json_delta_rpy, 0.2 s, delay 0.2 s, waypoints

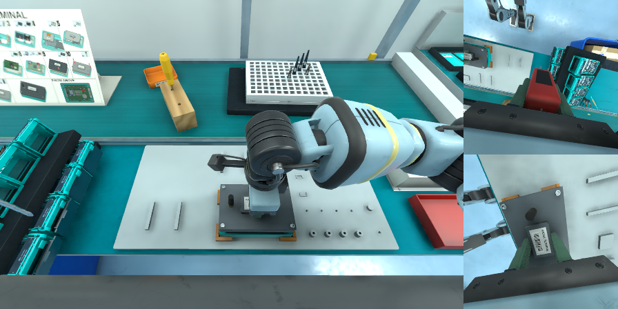R 377 -54 84, 0 1 -100, 100 0 0, 41. L 310 322 360, -1 -1 -100, 0 100 -1, 42. Base. Head 0 54. Camera 199 0 516, 58 0 -81, 0 -100 0

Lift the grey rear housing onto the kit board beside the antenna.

{"right": {"position": {"x": 0.0, "y": 0.0, "z": 15.0}, "rotation": {"roll": 0.2, "pitch": -0.1, "yaw": 0.0}, "grip": 0.29}, "left": {"position": {"x": -0.1, "y": -0.2, "z": 1.3}, "rotation": {"roll": 0.5, "pitch": 0.5, "yaw": 0.6}, "grip": 0.30}, "base": {"forward": 0.1, "left": -0.1, "turn_left": 0.0}, "head": {"pan": 0.4, "tilt": 0.0}}
